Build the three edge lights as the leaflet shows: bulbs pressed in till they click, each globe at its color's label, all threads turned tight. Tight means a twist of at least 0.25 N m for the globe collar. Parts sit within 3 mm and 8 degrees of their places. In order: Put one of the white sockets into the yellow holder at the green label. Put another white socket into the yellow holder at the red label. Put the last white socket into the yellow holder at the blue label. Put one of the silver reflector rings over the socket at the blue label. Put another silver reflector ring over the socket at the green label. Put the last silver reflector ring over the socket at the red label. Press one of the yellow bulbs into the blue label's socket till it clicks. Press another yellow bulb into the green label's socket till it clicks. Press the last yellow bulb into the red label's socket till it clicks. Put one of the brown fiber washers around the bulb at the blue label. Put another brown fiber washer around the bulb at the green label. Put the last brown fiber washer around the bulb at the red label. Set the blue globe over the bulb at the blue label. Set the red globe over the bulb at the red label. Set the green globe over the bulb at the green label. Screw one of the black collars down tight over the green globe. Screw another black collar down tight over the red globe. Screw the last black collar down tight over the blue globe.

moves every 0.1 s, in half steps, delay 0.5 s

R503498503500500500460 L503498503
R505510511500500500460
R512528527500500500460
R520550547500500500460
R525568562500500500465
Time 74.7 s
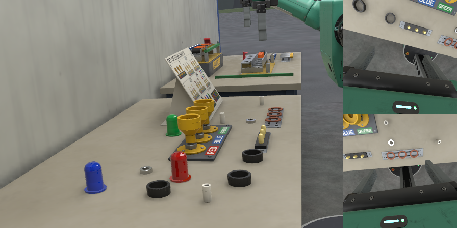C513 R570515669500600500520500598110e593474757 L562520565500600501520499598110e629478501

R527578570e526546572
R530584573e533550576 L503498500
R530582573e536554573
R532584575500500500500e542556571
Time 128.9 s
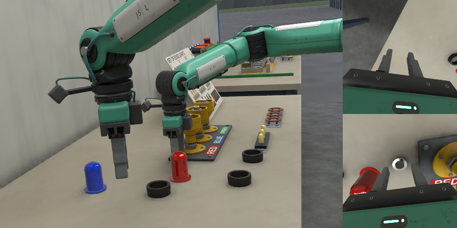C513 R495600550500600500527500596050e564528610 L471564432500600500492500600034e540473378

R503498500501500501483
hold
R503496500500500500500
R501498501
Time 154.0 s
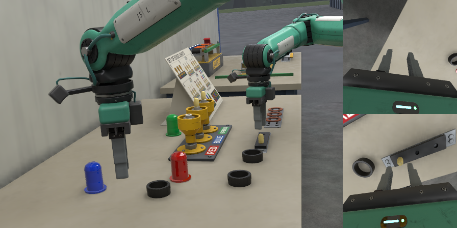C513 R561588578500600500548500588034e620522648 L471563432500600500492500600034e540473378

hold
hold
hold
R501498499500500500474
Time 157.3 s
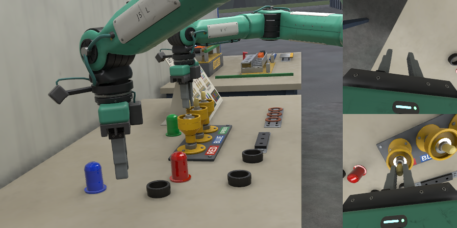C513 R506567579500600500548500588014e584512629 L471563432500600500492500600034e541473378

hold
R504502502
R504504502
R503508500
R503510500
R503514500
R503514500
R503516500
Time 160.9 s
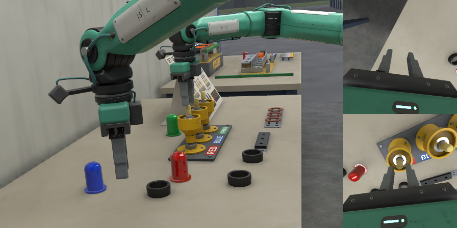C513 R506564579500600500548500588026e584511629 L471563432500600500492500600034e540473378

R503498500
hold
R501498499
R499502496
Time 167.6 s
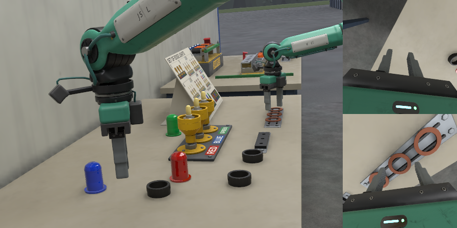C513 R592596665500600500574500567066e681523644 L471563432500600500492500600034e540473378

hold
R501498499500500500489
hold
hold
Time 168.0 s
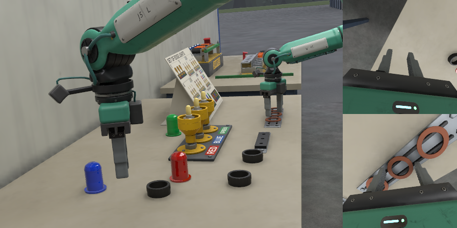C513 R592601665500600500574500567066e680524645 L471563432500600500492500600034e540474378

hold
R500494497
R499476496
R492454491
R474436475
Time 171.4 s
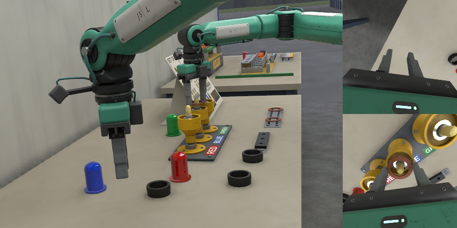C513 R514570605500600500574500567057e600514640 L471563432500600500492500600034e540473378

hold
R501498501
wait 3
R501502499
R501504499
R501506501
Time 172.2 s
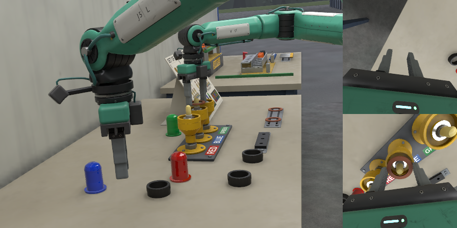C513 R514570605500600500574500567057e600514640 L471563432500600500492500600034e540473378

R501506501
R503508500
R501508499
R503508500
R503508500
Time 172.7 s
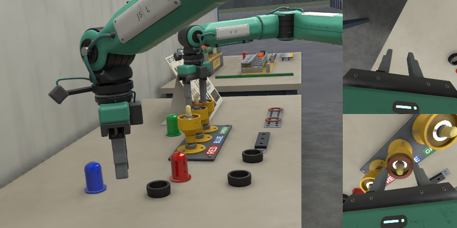C513 R514571605500600500574500567057e600514640 L471563432500600500492500600034e540473378

R503508500
R501506499
hold
hold
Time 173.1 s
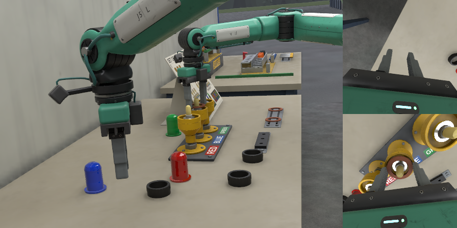C513 R514573605500600500574500567057e600515640 L471563432500600500492500600034e540473378

hold
R503498500500500500509
hold
hold
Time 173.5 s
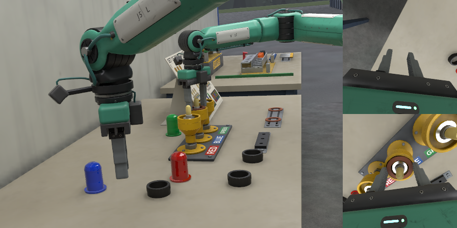C513 R514574605500600500574500567057e600516640 L471563432500600500492500600034e540473378

hold
R503486500
R503464500
R511442509
R526430522
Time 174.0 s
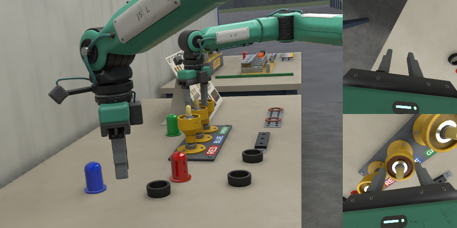C513 R514574605500600500574500567066e600516640 L471563432500600500492500600034e540473378

R545432542500502500500
R563444559e564480525
R576460572
R581470578
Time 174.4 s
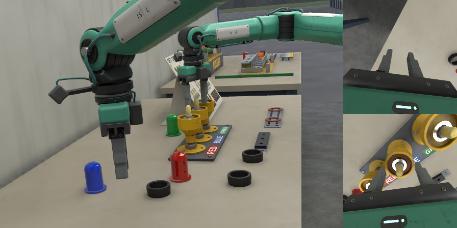C513 R514570605500600500574500567066e600515640 L471563432500600500492500600034e540473378

R584480578
R584488578
R584490578501502499500
R582492579
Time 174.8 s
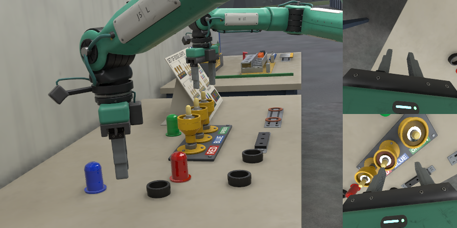C513 R524557615500600500575500566066e610511644 L471564432500600500492500600034e540473378

R584494580
R584498580
R585500579500502500500
R584500578
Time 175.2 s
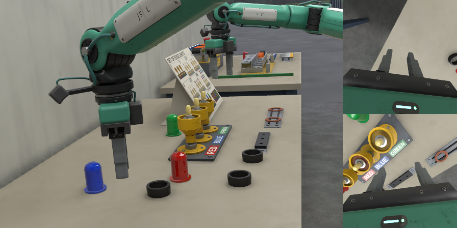C513 R542554631500600500575500566066e630512649 L471563432500600500492500600034e540473378

R584502578
R584506578
R584514578
R581522575
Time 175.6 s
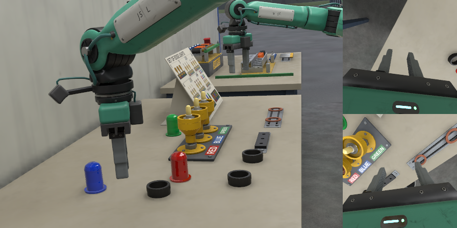C513 R561553650500600500575500566066e653517651 L471563432500600500492500600034e540473378

R577540570501502499500
R567558563
R556578551
R543592540e529514490 Le497500503
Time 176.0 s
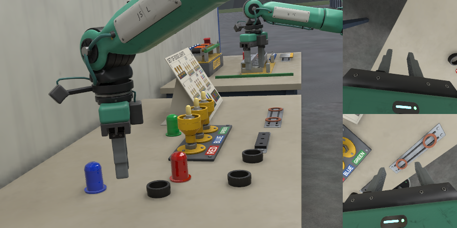C513 R576555664499600500576501565066e664520649 L471563432500600500492500600034e540473378

R530600526
R519600518501502501500
R512590507
R507574502
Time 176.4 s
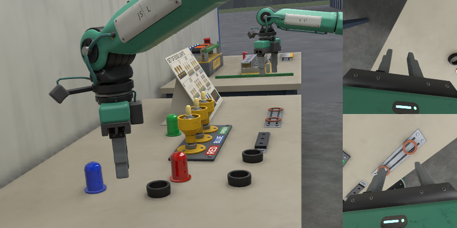C513 R592565679500600500576500565066e676523646 L471563432500600500492500600034e540473378

R503548500
R501520499
R501502499
hold
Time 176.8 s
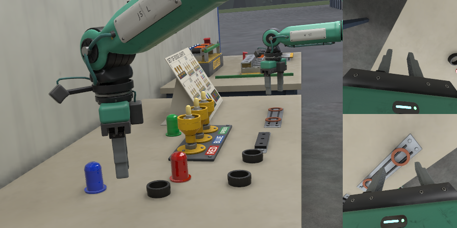C513 R598588684500600500577500564066e681524644 L471563432500600500492500600034e540473378

hold
hold
R500496497
R499496496
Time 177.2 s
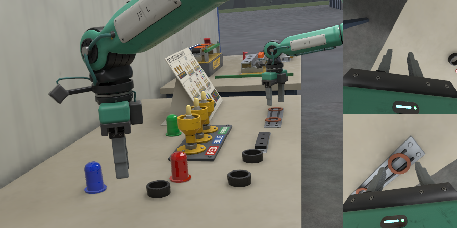C513 R598595685500600500577500564066e680524645 L471563432500600500492500600034e540473378

hold
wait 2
R502514496
R502528496
R502528496
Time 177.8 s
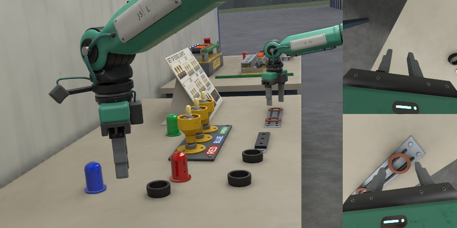C513 R598595684500600500577500564066e680524645 L471563432500600500492500600034e540473378

R501520499
R503510497
hold
hold
hold
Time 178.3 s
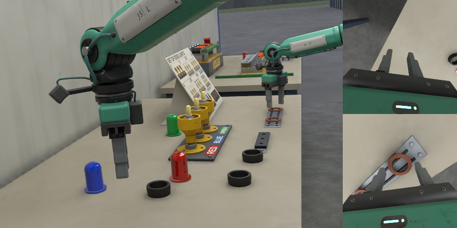C513 R598599684500600500577500564066e680524645 L471563432500600500492500600034e540473378

R501498499500500500488
hold
hold
hold
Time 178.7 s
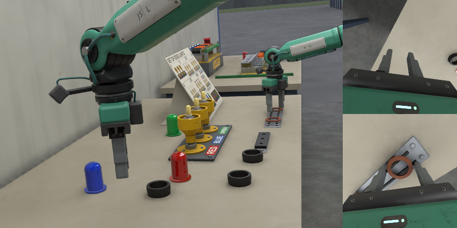C513 R598601684500600500577500564066e680524645 L471563432500600500492500600034e540473378

R500494497
R496474496
R489450491
R471432475
R449424460
R429426448
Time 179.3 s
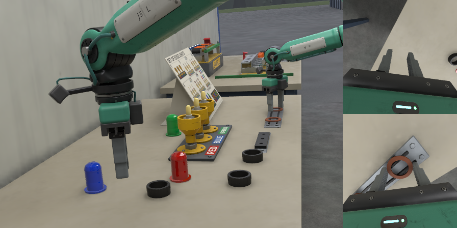C513 R598601684500600500577500564057e679524645 L471563432500600500492500600034e540473378

R421436442
R418444439
R416446436
R416450436
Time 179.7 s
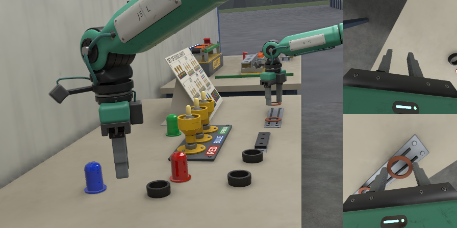C513 R595593682500600500577500564057e679524645 L471563432500600500492500600034e540473378

R416452436e420478512 Le496502504
R416456436
R413456436
R412462432
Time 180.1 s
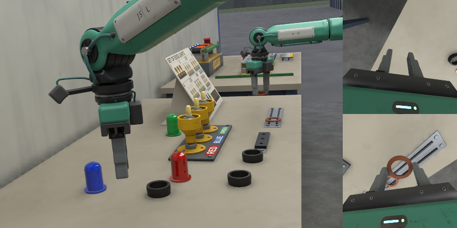C513 R577578670500600500577500564057e665522649 L471563432500600500492500600034e540473378

R413464434
R412466432
R412472435499500501500e404476486
R412482435e402474480
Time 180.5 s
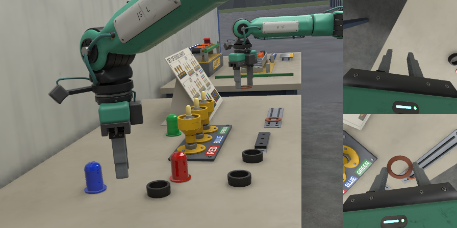C513 R558568657500600500577500564057e649517651 L471563432500600500492500600034e540473378

R417492438
R436512450
R459530468
R481544485
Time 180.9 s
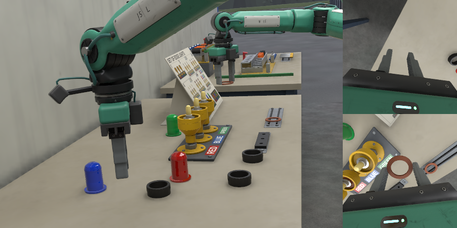C513 R542562645500600500577500564057e634514650 L471563432500600500492500600034e540473378

R496546496
R503532500
hold
R501498499
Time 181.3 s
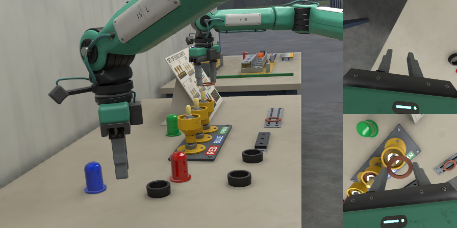C513 R523562632500600500577500564057e615511646 L471564432500600500492500600034e540473378

hold
hold
R501500499
R503502497
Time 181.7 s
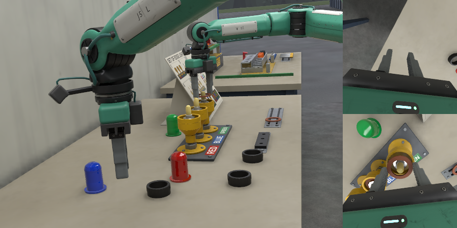C513 R522570631500600500577500564057e614513645 L471563432500600500492500600034e540473378

R504506499
R503508500
R503508500
R501506499
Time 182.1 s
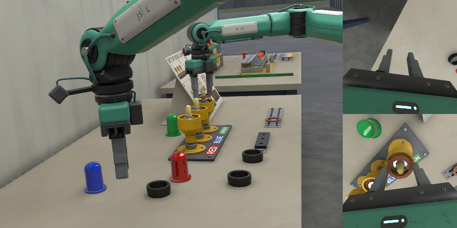C513 R522570631500600500577500564057e614513645 L471563432500600500492500600034e540473378

R501506499
R501508499
R503508500
R503508500
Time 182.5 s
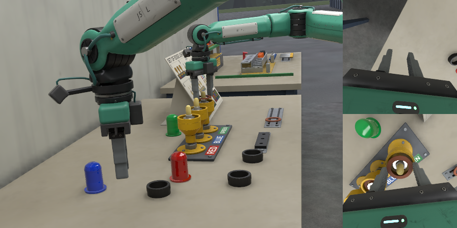C513 R522571631500600500577500564057e614514646 L471563432500600500492500600034e540473378

hold
hold
hold
hold
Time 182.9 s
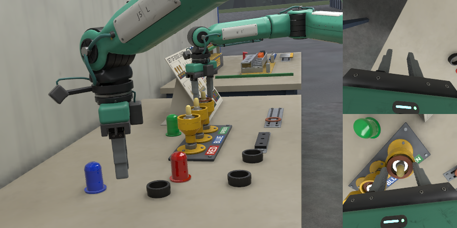C513 R522573631500600500577500564057e614515646 L471563432500600500492500600034e540473378

hold
R503498500
hold
hold
hold
R501500499500500500509
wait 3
R503486500
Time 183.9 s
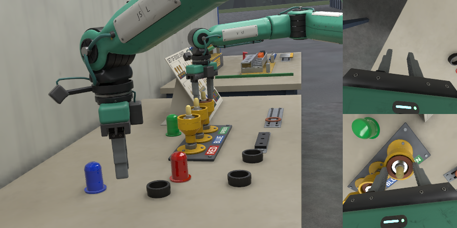C513 R522574631500600500577500564057e614515646 L471563432500600500492500600034e540473378

R506464500
R516446502
R535440505500498500500
R563452515
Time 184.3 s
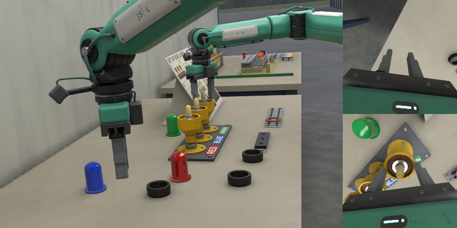C513 R522574631500600500577500564066e614515646 L471563432500600500492500600034e540473378

R593470523500498500500e584494520
R610488526500496500500
R615498526
R617508528499496499500
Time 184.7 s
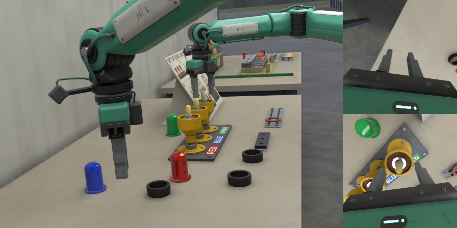C513 R524567631500600500577500564066e617513647 L471564432500600500492500600034e540473378

R617514528
R615520526501496499500
R614528525
R605542525500496500500
